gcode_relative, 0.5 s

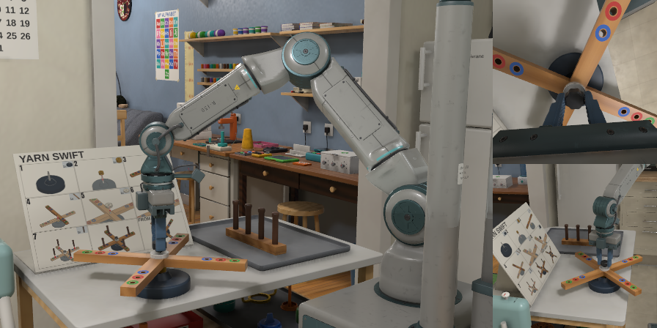R 496 313 943, 0 0 -100, -93 36 0, 30. Camera -580 978 1310, 75 -64 -15, -64 -76 1

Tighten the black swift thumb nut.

G91 G1 X-0.4 Y1.3 Z0.0 A0.1 B0.0 C-0.6 S42.3
